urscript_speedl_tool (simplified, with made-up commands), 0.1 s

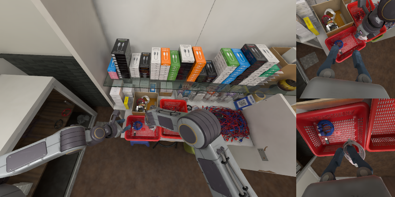R 13 670 183, -4 100 1, 99 4 10, 8. L -124 535 144, 45 77 46, 72 0 -70, 35. Base. Head -6 60. Camera 1603, 0 87 50, 100 0 0

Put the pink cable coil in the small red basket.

right: speedl(in_tool([0.006, -0.030, 0.189, 0.09, 0.05, -0.01]), a=5)
right: rq_move(255)
left: speedl(in_tool([0.000, 0.000, 0.000, 0.00, 0.00, 0.00]), a=5)
left: rq_move(132)
set_base([0.000, 0.000, 0.00])
set_head([0.00, 0.00])
